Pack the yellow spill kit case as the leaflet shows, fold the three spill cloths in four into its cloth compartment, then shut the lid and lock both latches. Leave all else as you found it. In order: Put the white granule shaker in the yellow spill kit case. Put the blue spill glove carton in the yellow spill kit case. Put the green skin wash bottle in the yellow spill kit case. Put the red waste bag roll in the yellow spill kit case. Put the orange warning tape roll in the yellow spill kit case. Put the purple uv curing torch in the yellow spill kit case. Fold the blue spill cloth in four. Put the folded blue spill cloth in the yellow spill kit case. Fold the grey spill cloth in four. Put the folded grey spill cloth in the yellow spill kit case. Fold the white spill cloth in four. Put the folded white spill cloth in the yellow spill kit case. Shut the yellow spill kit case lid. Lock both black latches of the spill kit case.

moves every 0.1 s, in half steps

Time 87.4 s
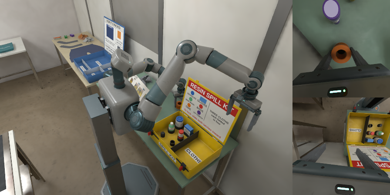C539 R619690429500600500452500588128e547605472 L569802591500600500401500483074e495700613

L491398490
L489384490
L489374490e490422516
L486374487e491422514
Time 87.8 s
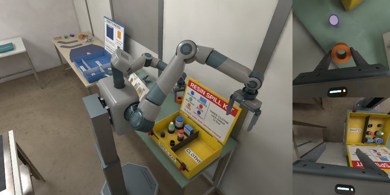C539 R619690429500600500452500588128e547605472 L568783589501600500401501484074e492689617

Re506506500 L475380474502500501500e487428513
L462394457e480442514
Re508500501 L444420436e481454512
L431448419e484466509
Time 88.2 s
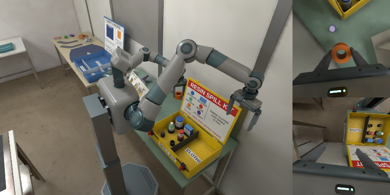C539 R619690429500600500452500588128e547605472 L562767582501600501401501484074e489678620

L419472409
L417478404
L418482402
L418484400
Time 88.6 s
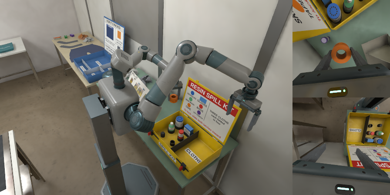C539 R619690429500600500452500588128e547606472 L549764567501600501401501484074e487674621

L424486395
L430490391e533492478
L441494384e550496465
L448498381e563500454
